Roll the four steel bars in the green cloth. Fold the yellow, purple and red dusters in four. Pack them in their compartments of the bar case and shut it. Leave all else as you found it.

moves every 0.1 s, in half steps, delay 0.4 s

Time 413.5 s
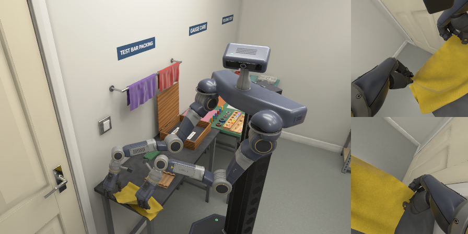C529 R425748491516596522445527421030t515525624i521570625m504570625r487569621l473571609e502689526 L467736463505600504574493566000t513454624i522449626m506449627r487453622l472451609e560702467

R499500494t500503500i500495500m500496500r500495500l500495500
R499500494t499500501i500497500m500496500r500495500l500495500
R500500496t499497502i500498501m500497501r500495500l500495500
Rt500501501i500496501m500496501r500495500l500495500
Rt500503500i500496500m500496500r500495500l500495500
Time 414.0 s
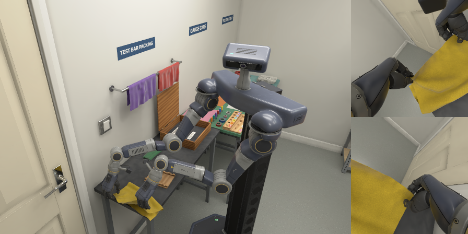C529 R424748490516596523445527421015t516533623i521563625m504564625r487562622l473564609e500687526 L467736463505600504574493566000t513454624i522449626m506449627r487453622l472451609e560702467

Rt500504500i500494500m500494500r500495500l500495500
Rt500505500i500494500m500494500r500495500l500494500
Ri500494500m500495500r500495500l500494500
Rt500505500i500493498m500494499r500496500
Rt500506500m500494500
